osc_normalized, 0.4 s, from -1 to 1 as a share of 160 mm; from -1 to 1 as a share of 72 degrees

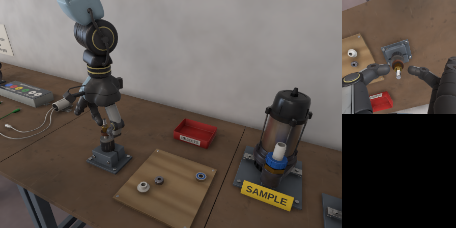R 493 -102 884, 1 5 -100, 29 96 5, 42, tips 0 -34 158, 30 123 159, 0 31 160, -30 125 157. Camera 83 -557 1274, 76 42 -50, 50 -87 3

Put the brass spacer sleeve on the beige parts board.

[0.000, 0.000, 0.000, 0.000, 0.000, 0.000, 0.65, 0.000, 0.030, 0.000, 0.000, 0.000, 0.000, 0.000, -0.041, 0.000, 0.000, 0.000, 0.000]
